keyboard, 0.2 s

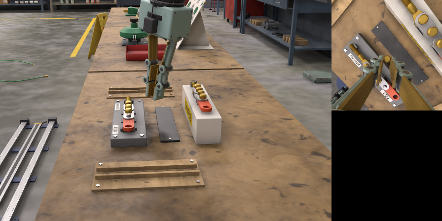R -30 347 1136, -14 99 8, 71 15 -69, 18. Camera 1303, 0 34 94, 100 0 0

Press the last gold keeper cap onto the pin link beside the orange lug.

> a17 r2 s21 i3 q12 l3 x10
